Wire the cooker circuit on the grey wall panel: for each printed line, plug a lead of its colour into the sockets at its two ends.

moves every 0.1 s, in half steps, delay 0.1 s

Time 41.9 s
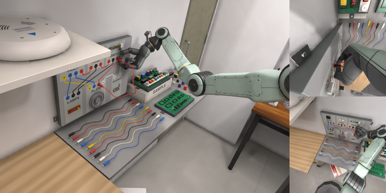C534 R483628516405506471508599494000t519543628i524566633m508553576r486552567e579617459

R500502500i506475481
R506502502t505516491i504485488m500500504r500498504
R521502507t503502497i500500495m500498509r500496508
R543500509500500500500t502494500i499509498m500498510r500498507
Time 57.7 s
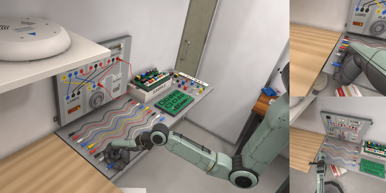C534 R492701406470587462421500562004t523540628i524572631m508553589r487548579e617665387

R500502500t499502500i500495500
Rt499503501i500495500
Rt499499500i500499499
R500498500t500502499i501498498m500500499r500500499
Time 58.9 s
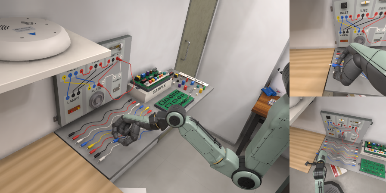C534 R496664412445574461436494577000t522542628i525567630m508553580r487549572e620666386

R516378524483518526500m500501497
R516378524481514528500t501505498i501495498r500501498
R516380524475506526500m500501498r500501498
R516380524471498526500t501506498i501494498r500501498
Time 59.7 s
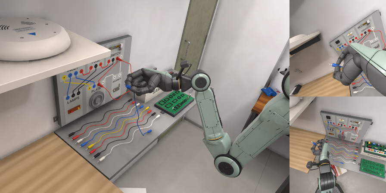C534 R502608422422530444442502582000t523542629i525566631m508554576r486552567e607664397

R514378523483480520500
R517390526484482516500
R527450542479494502500
R541518557468508488500
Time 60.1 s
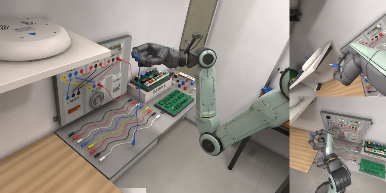C534 R506582427428512432432505573000t523542629i525566631m508554576r486552567e595657415

R547570559464518480500
R544598554466524475500
R537610549464526474500
R524614543464526474500
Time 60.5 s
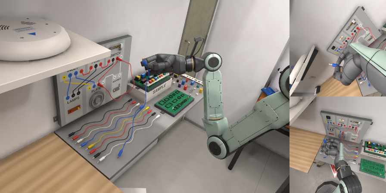C534 R515599441420507440446535577000t523542629i525566631m508554576r486552567e603659414

R486610517461524471500
R450604486460522468500t502507497
R427592466463520470500
R418582455469520471500
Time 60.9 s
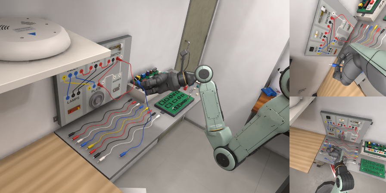C534 R509623443412510453471567568000t523542629i525566631m508554576r486552567e609663403

R414578452475520471500
R414578454479520473500
R408576460482522471500t500507497i501493496
R402572471484524472500
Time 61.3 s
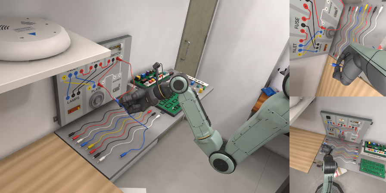C534 R490641433409521464497582557000t523542629i525566631m508554576r486552567e602662399

R401556494483522474500
R403542516481520475500
R410528533482520478500
R418518541483516480500
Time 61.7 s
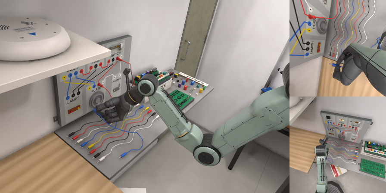C534 R468654433410535475522587543000t523542629i525566631m508554576r486552567e584656401

R424512543485514483500
R429508547487510488500
R433504548492506493500
R441498548
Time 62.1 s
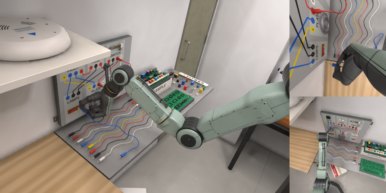C534 R451658442412543479536588531000t523542629i525566631m508554576r486552567e566644409

R450496545
R467496532
R482496517
R491496508t500506498i501494497
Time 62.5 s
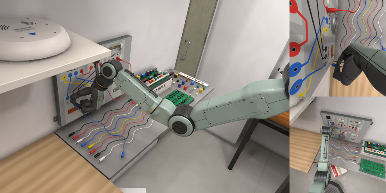C534 R442658450412544479537588530000t523542629i525566631m508554576r486552567e557634414

R497496503t500504498i501496498
Rt500503498m500499502r500499502
Rm500499503r500499503
Rm500499503r500499503
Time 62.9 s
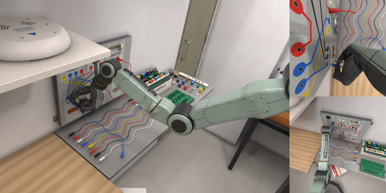C534 R441657450412543480536588530000t522542629i525566631m508554577r486551568e556633415

R499498502
R495496503
R492496504
R492498504
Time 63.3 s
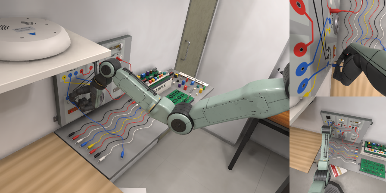C534 R440657451412543480536588530000t522542629i525566631m508553579r486550571e555633415

R494498506
R497498510
R501498509
Rm500500501r500500501
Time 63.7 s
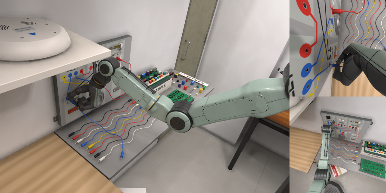C534 R439657452412543479536588530000t522542629i525566631m508553579r486550571e554631416

hold
hold
R497500501t501505498i501495497
Rm500500498r500500498
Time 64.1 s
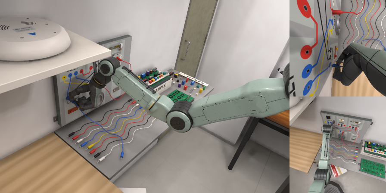C534 R439657453412543480536588530000t522542629i525566631m508553580r486550571e554631416

R497500503t501506498i501494497m500501497r500501497
Rt501507497i501493496
R497500503t501508497i501492496m500500498r500501498
R497500503t501509496i501491495
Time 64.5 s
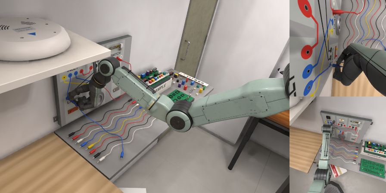C534 R439657453412543480536588530000t522542629i525566631m508554577r486551569e554631417

R496500505t502510496m500500499
R494500506t502511495i502489494
R494500506
R492500506
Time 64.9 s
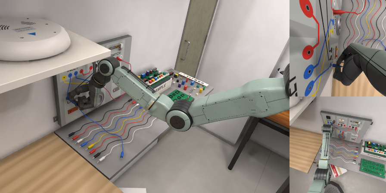C534 R438657453412543480536588531000t521542628i525566631m508554576r486552568e554630417

R494500505
hold
hold
Rt503513494i503487492
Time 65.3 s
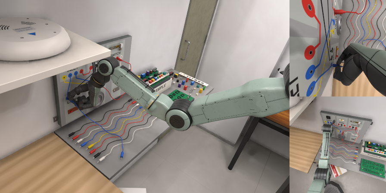C534 R438657453412543480536588530000t521542628i525566632m508554576r486552568e553630417

R496500505t504520489i504480487m500500501r500500501
R494500506t505525486i505476483
R494498506t505525485i503476482m500500499r499500500
R494500506i505475481m500500499r500500499
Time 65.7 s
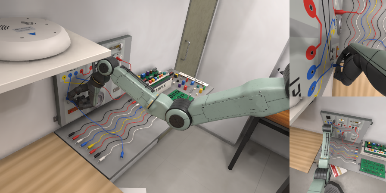C534 R438657454412543480536588531000t520543628i525567632m508554577r486552569e553629417

R492502506
R491500508
R488500511
R486500512
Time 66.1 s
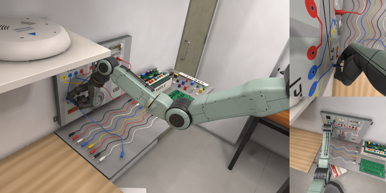C534 R437657454412543480536588530000t519544628i524567632m508554576r486552568e552629418

R486500512
R485500514
R483500515
R483502515
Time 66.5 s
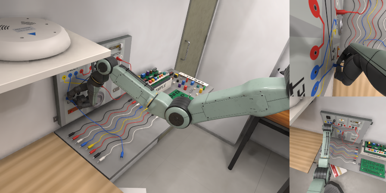C534 R436657455412543480536588530000t518544628i524567632m508554576r486552568e552628418

hold
R491500510
R496500505
R499500504
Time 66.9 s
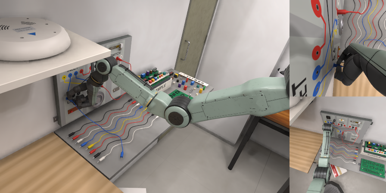C534 R436657455412543480536588530000t518544628i524567632m508554576r486552568e551627418

hold
hold
hold
hold
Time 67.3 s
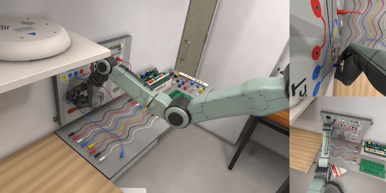C534 R436657455412543480536588531000t519544628i524567632m508554576r486552568e552628418

hold
hold
hold
hold
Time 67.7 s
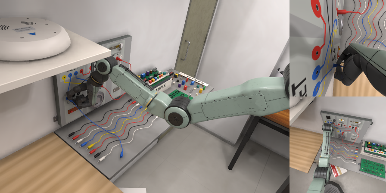C534 R436657455412543480536588530000t519544628i524567632m508554576r486552568e552628418

hold
hold
hold
R501500504
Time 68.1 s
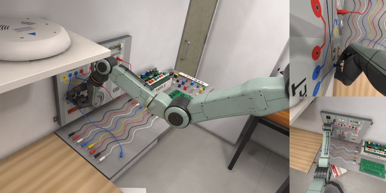C534 R436657455412543480536588530000t519544628i524567632m508554576r486552568e552628418

R505498506t507521489i505479485m500500501r500499501
R520490509t505508495i502493492m500499506r500498506
R540480513t504496500i500506497m500498510r500497508
R574464519t502493501i499509498m500499507r500499507
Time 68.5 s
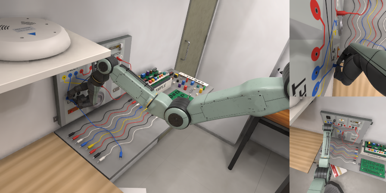C534 R438656455412543479536588530000t521543629i524568632m508553580r486550571e553629418

R601452519502498501500t500492501i498510501r500499507
R601460505510484503500i499505501m500500503
R590474488517468507500m500500505
R574490471526456510500
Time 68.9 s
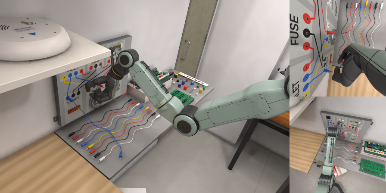C534 R459647458413543475532587538009t522536629i523576630m508552587r487548580e563638419

R563498459533448515500
R561498452537444516500
R563498453539444515500
R561500452539448515500
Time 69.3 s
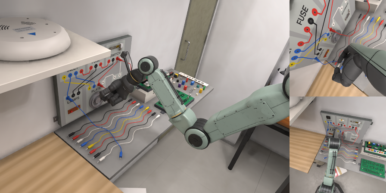C534 R474646449423543454502575566009t522536629i523576630m508552590r487548580e577649415

R557500451541450515500
R557500453544450514500
R556502455544450512500
R555518465543450509500
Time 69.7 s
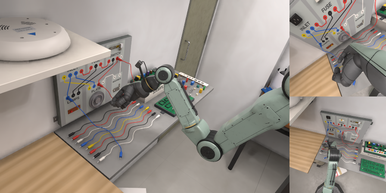C534 R488646438438553442466548581009t522536629i523576630m508552590r487548580e590657408

R550538480541452504500
R545558495537452501500
R543570503536452499500
R544576507536452499500
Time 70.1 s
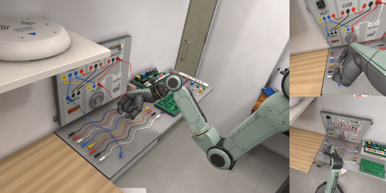C534 R500657434458569441435522573009t522536629i523576630m508552590r487548580e601661403

R544580507536452499500
R544580506535454501500
R542580505535456503500
R530576503524470503500
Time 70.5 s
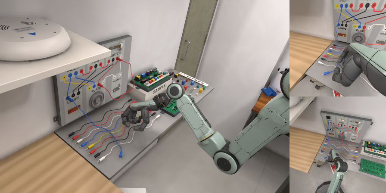C534 R510675436477584451413504548009t522536629i523576630m508552590r487548580e608663400

R512564502510486501500
R502544501
R500524500
R500510500
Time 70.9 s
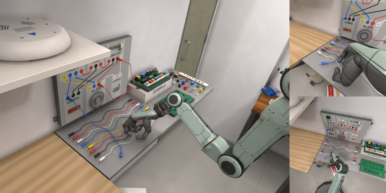C534 R513687437481587455408500539009t522536629i523576630m508552590r487548580e612664397

hold
R500500500
hold
hold
R491506489500492500500
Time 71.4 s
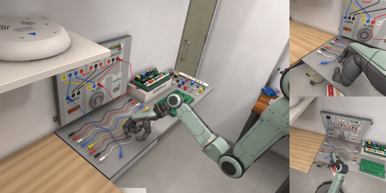C534 R513688437481587455408500539009t522536629i523576630m508552590r487548580e612664396

R478514476500480500500
R471518472501474498500
R472518470501474498500
R472518470500474500500
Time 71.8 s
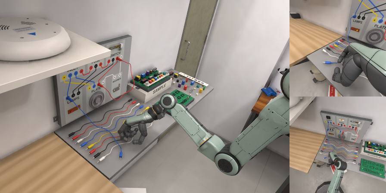C534 R509691432489588453403501525009t522536629i523576630m508552590r487548580e608664399

R474518471500474500500
R474516471499476502500
R474518471499476502500
R483522482499484502500
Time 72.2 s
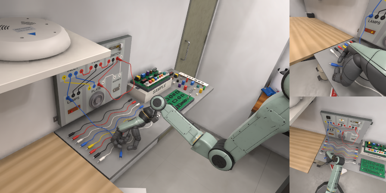C534 R503696425498588452400500505009t522536629i523576630m508552590r487548580e602662402

R494526492500494500500
R503522499
R506516500
R506508500
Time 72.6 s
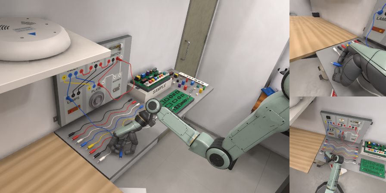C534 R502701423501587451400500499009t522536629i523576630m508552590r486548580e600661403

R502504501
R502504501500500500500
hold
hold
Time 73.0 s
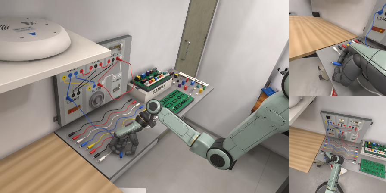C534 R503701423500588452400500499009t523537628i523576630m508552590r486548580e600661403

R498504499t500501500i500499500
R494504500t500504500i501495500
hold
Ri500495500
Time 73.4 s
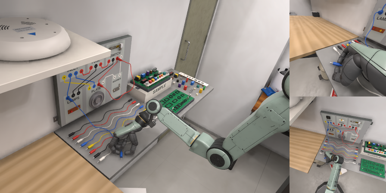C534 R502701423500588452400500499005t523539628i524573630m508552590r486548580e600661403

R498502499i500495500
Ri500495500
Rt499502500i500495500
Rt499499501i500499500
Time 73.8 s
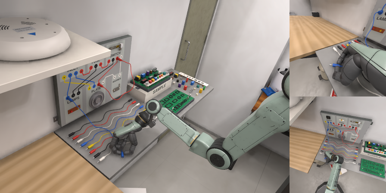C534 R502701423500588452400500500000t523540628i524568631m508552590r486548580e600661403

Rt500502499i501497498m500500499r500501499
Rt500505498i501495497m500500496r500500497
Rt500507497i501493496r500500496
Ri501494497m500500496
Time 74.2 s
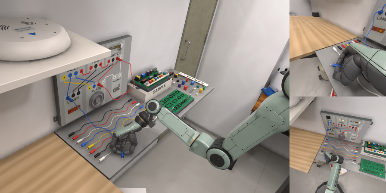C534 R502701423500588452400500499000t523541628i525566630m508552587r486548578e600661403

Rm500500496r500500497
Rm500500496r500500497
R500486500498502499500m500500496r500500497
R497456501494508498500t500506498m500500496r500501497
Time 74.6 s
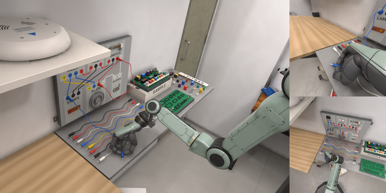C534 R502701423500588452400500499000t523541628i525566630m508552582r486548574e600661403

R490434505487520494500t500504499i501496499m500500496r500501497
R482428509474534488500i500497499m500501497r500501497
R477426514465546485500i500496498
R474426515461550484500t500505498m500501498r500501498
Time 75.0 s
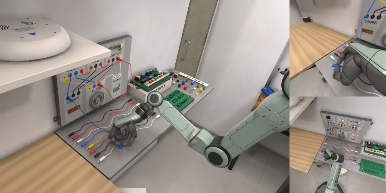C534 R499686424495580440402508519000t522541629i525566631m508553578r486550570e598660404

R473426512459550485500t500506498i501495498
R476426509458550487500i501494497r500502498
R476426509458550487500t501506497
R476426509457550489500t500507497
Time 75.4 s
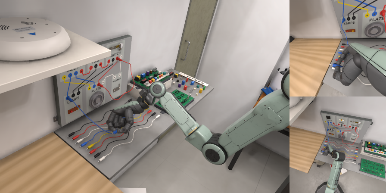C534 R492669426477560424418530549000t522541629i525566631m509554576r486551568e596659407

R476428509457548489500
R477430507455546490500
R477432507454544492500
R477434507456544493500
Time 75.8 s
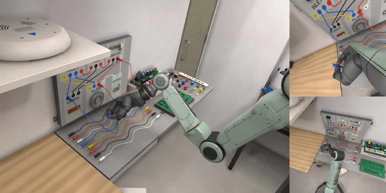C534 R486652427452537421443555561000t522542629i525566631m509554576r486552567e594658408

R474438511455544490500
R468448515451542489500
R460458521450540486500
R454468527448538484500
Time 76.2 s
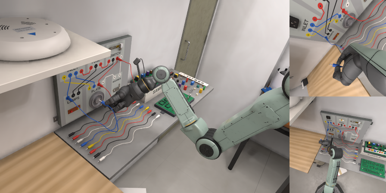C534 R478638430429516431468580551000t522542629i525566631m509554576r486552567e589656410

R450476532449538482500
R447480534450538480500
R446480533450538478500
R445480535452538479500
